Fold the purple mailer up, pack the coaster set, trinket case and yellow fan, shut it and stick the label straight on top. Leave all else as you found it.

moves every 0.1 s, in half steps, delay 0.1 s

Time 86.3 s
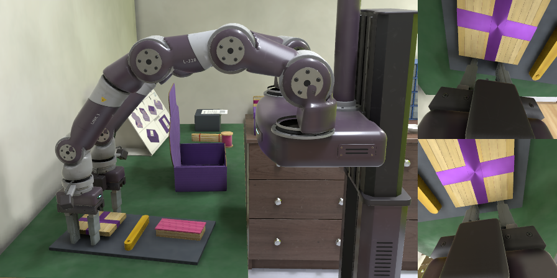C517 R431636532501600502402500522040e482535551 L424635499501600500598500478040e472528493

R500488490 L505488513
R500476492 L504476509
R498450490 L504452509
R502430491 L506430511
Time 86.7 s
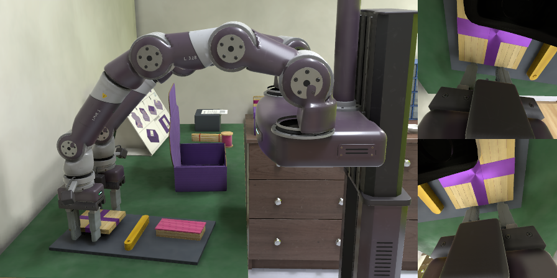C517 R431633531500600502402500522040e482534551 L424632500500600499598500478040e472526494

R516420497 L520422516502498500500
R531424504498498500500 L537428523
R552442514498496500500 L562444532502496500500
R570458520498494500500 L580460539502494500500
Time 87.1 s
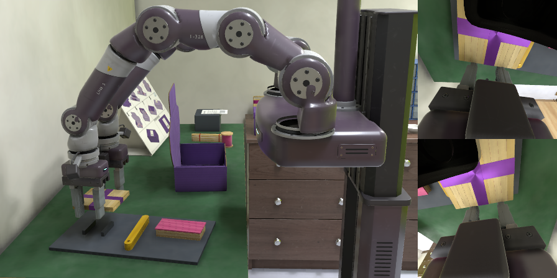C517 R436619533500600502402499521040e484519552 L428618501499600499598500479040e476512495

R578468523498494500500 L590470541502494500500
R580472522498494498500 L591472542504494499500
R578474523498494498500 L592474542504494497500
R578474523500494498500 L592474542502494498500
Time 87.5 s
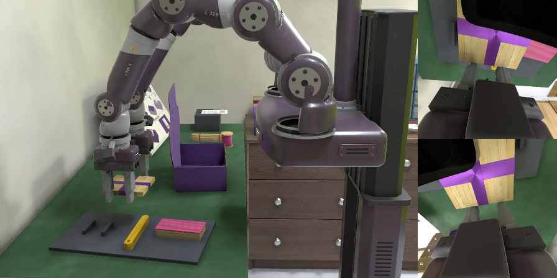C517 R452613540500600502401499516040e492503554 L446612508499600500599501484040e485499499

R578474523500494500500 L591474542502494500500
R580474522498494500500 L591474542502494500500
R581474524498494500500 L592474542504494499500
R578476523498494500500 L591474542504494499500
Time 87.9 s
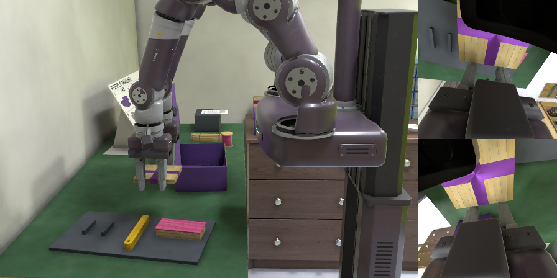C517 R472608547500600502401499511040e502489558 L467607515499600499599501489040e498488504

R580476522498494500500 L591476542502494498500
R574476521498494498500 L582476540502494498500
R545484511 L551484528
R516492499500500500500 L518492517
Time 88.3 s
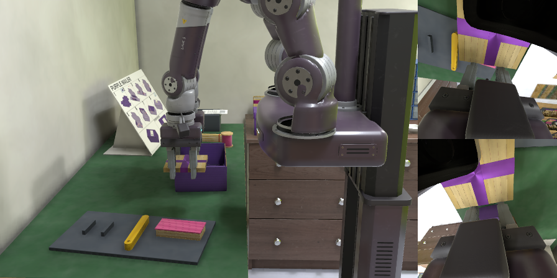C517 R486604553500600501400500507040e509483561 L483603520500600499600500493040e506483507

hold
hold
R498498490498500500500
hold
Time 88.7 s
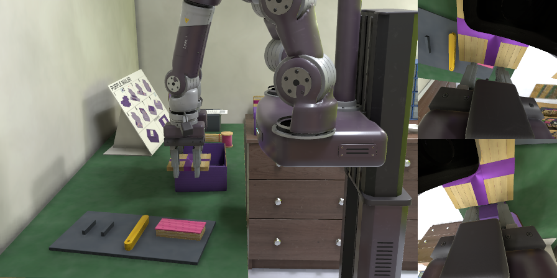C517 R486604553501600502400500507040e510482561 L484603520501600499600499493040e508482508

hold
L500496510 B499499499
B499498497
B498497495
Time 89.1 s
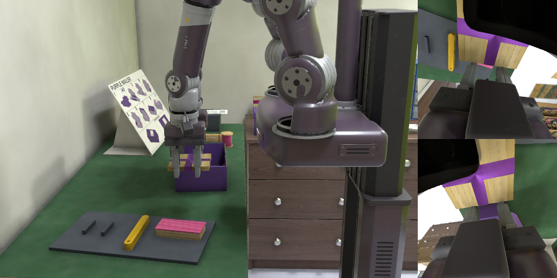C517 R487604553501600502400500507040e510482562 L484603521501600499600499493040e508482508

B496496493
B495495491
B495494490
B494493488
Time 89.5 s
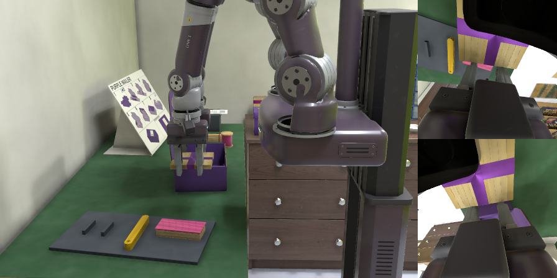C517 R490604557501600502400500509040e513482565 L486603525501600499600499490040e509482512

B493493487
B493492487
B493492487
B493492487
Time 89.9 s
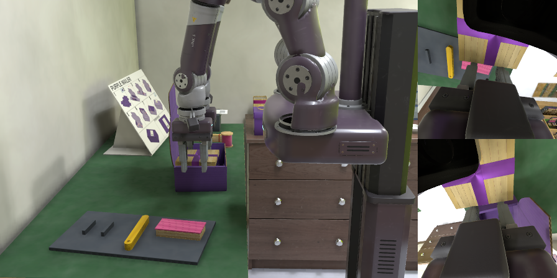C517 R494604563501600502401500513040e518482570 L489603531501600499599499487040e512482517

B493493487
B494493488
B495494489
B495494490
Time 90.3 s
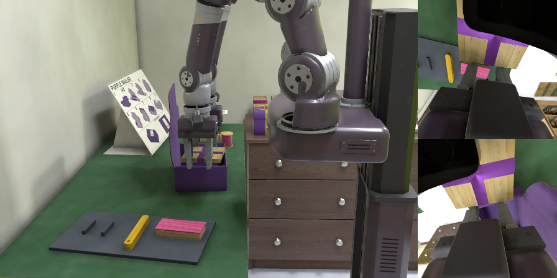C517 R498604569501600502401500517040e522482575 L492603536501600499599499483040e514482522

L499496511 B496495492
B497497495
B498498497
hold
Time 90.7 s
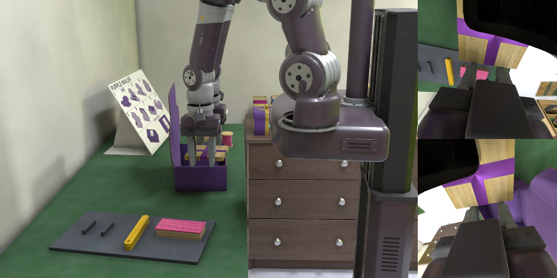C517 R500604571501600502402500519040e524482577 L493603539501600498598499481040e515482524

B499499498
B498498496
B497497494
B496496493
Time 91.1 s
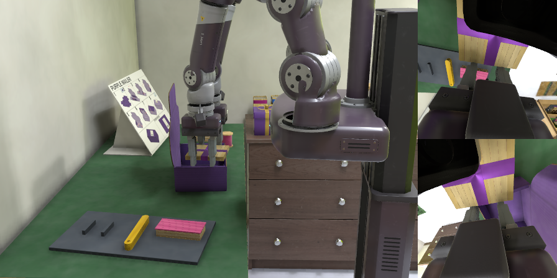C517 R501604573501600502402501520040e525482578 L494603541501600499598499480040e516482525

R497496492 B495494491
B494493489
B494493487
B494492486
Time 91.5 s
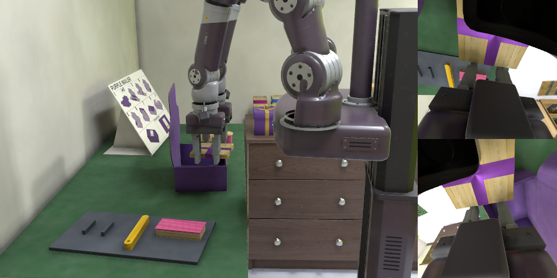C517 R504604576501600502402501522040e528482581 L497603545501600499598499478040e518482528

B493492487
B493493487
B494493488
B495493489
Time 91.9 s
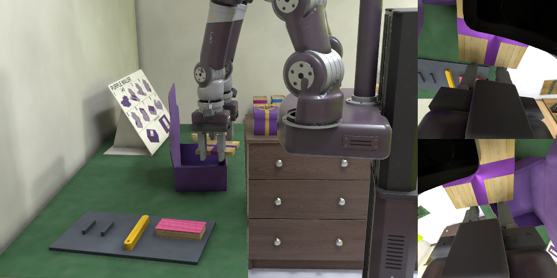C517 R510604582501600502404500526040e534482586 L501603551500600499596499474040e522482534

B495494491
B496496493
B497497495
hold
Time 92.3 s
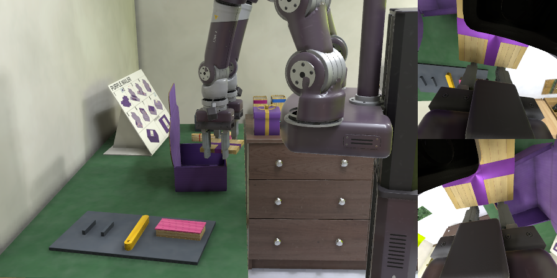C517 R513604586501600502404500528040e537482588 L503603554500600498596499472040e523482536

hold
hold
R479504527499492503500 L493504543505492502500
R465512564499484503500 L487510578503484503500
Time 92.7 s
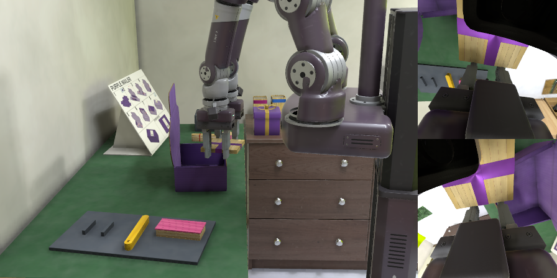C517 R512605588501600502404500526040e537483590 L503604557500600499596500474040e523483538

R461516584498482501500 L485514597503482501500
R460516586498482501500 L484514600503482501500
R461516584499482503500 L485516597504482500500
R462516581501482502500 L485516593505482502500
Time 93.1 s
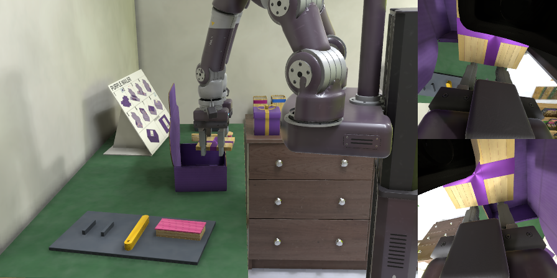C517 R504609607501600501401501513040e531488603 L499608575500600498599499487040e522490549

R461520575501482502500 L480520586505482502500
R459530565501486502500 L474528578505484502500
R457546541501492502500 L466544555
R459558516501496502500 L463556530504496500500
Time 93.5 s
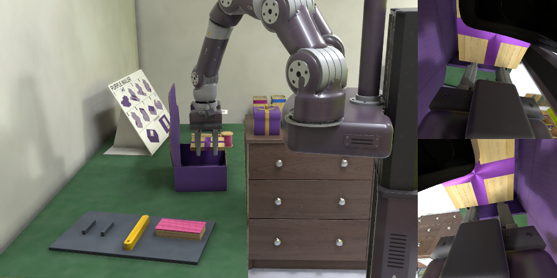C517 R495615621500600501400500502040e525496612 L494615589500600498600500498040e519501558

R474568501 L473568512
R490572493 L487570506
R501568493 L498564505
R504558494 L501554506
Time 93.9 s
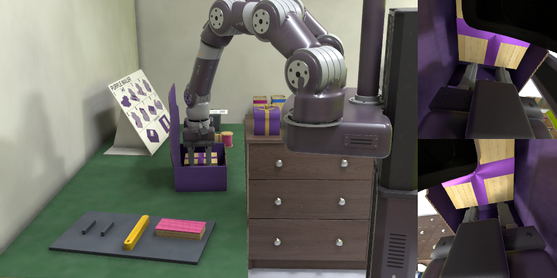C517 R491630622500600502400500501040e519509614 L491630590501600499600499499040e514513561

R502544495 L499542507
R502532495 L498530505
R502514504 L498512495
R503494512 L500490485
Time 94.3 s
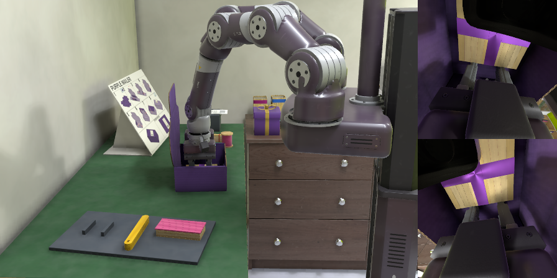C517 R491638622500600502400500501040e517516615 L491637590500600500600500499040e513519563

R502458514 L501448482
R502424510 L503412488
R502402505 L503392492
R504398500500502500507 L502394486500498500512
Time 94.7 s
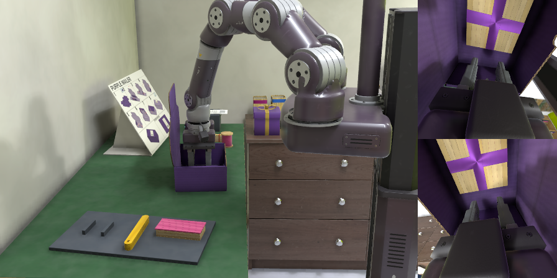C517 R491627624499600502400499501040e519509616 L491624587500600500600500499040e514510559

R514414487499516498500 L509418456500488500500
R525432473499532498512 L514444425499476498514
R538456458499548498500 L520468403499468498500
R547478448499558498512 L520484394497466499514
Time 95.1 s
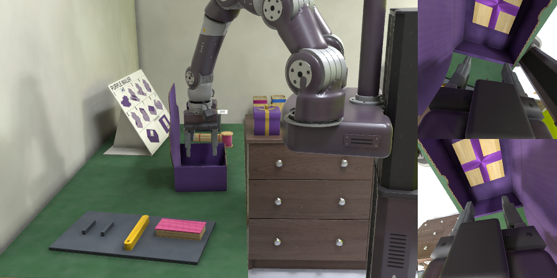C517 R496610620499600501402499522059e528492611 L493609574500600501599500513066e518492548

R551490444499564498500 L522492389497464499500
R551494444500562500511 L523494391497464499514
R553494443500562500500 L524492393497464499500
R553494443499564498512 L524492399498466501500
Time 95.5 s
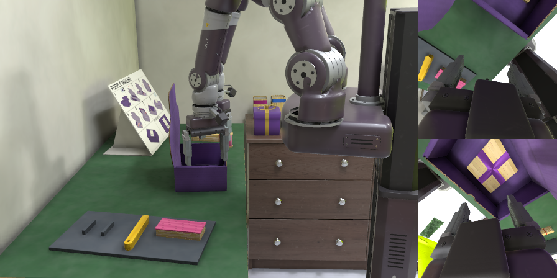C517 R505609610500600502419499558082e532488606 L496607555500600501594500535094e518487539

R551494444499562498500 L517494435498478501500
R548494447499558498500 L508498474
R531496466499538498500
L500500500
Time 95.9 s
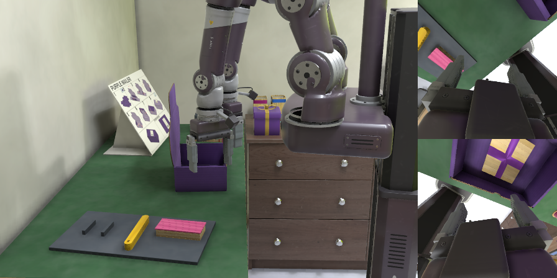C517 R515607599501600502451499587094e536485598 L499607543499600501588500547094e519484531

R504500498498502501500
hold
hold
hold
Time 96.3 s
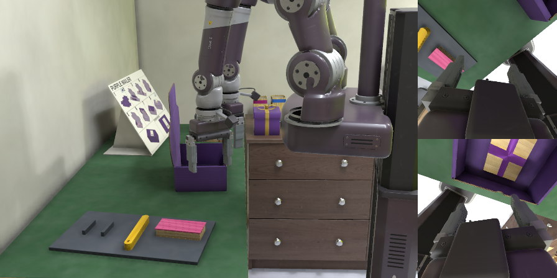C517 R515608598501600501453500588094e536484597 L498607544499600500588500547094e518484531

hold
B500501504
B499505516
B499510533
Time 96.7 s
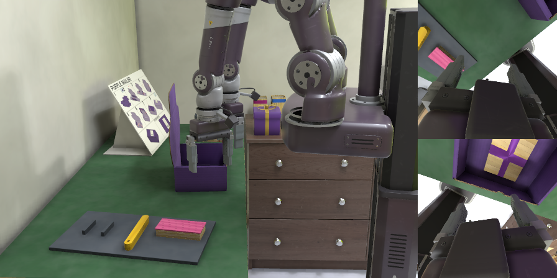C517 R515608597501600501452500588094e536484597 L498607543499600500588501548094e519484531

B498515549
B497518561
B496520567
B497520567
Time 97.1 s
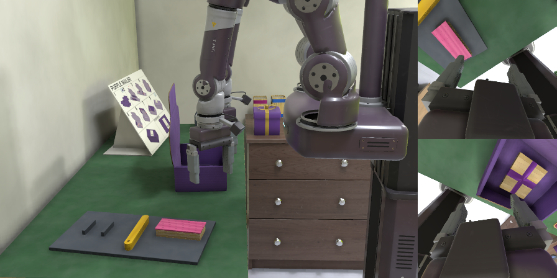C517 R507608579501600501439500580094e529484584 L499607523500600500580500561094e521484516

B497519564
B498516554
B498512540
B499507523
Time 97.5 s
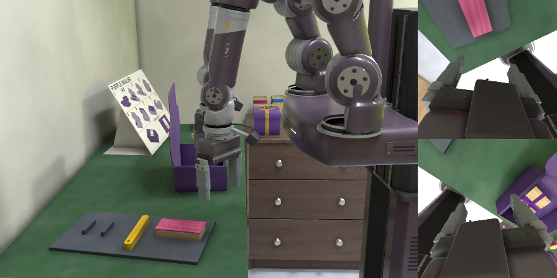C517 R502608557501600501427499568094e523484566 L504607500499600500568500573094e526484497

hold
hold
hold
hold
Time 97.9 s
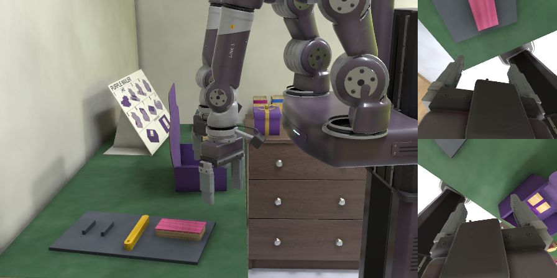C517 R502608555501600501425500566094e521484561 L505607497499600500566501575094e528484493

hold
hold
hold
hold
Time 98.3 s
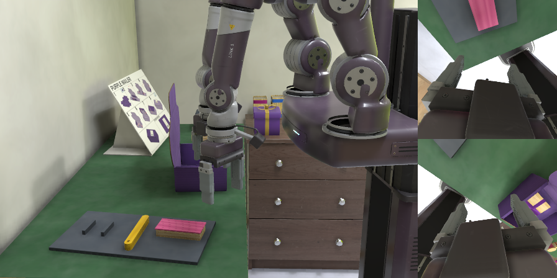C517 R502608554501600501425500566094e522484561 L505607497499600500566500575094e528484493

L493498460
R500498494500504500500 L486498419
R485500463500524500500 L483500399
R469500428500546500500 L483500397
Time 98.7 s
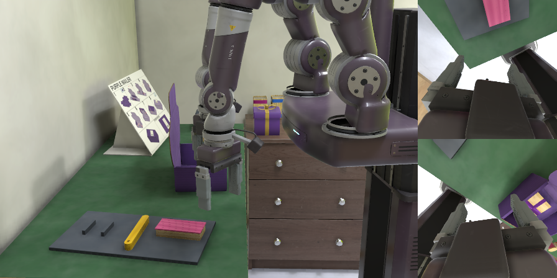C517 R501608554501600501427500568094e521484561 L503607487500600500566500575094e527484487

R460500413500556500500 L483498397
R460500411500558500500 L483498399
R460500413500560500500 L483498399
R460500413498560502500 L483498405
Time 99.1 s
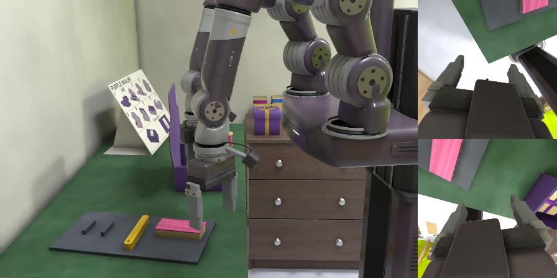C517 R491608533502600502465499594094e519490549 L498607463500600501566500575094e525486470

R460502413498560502500 L492498440
R460504413498558502500 L498498478498500500500
R460512417498556500500
R465526424498552500500
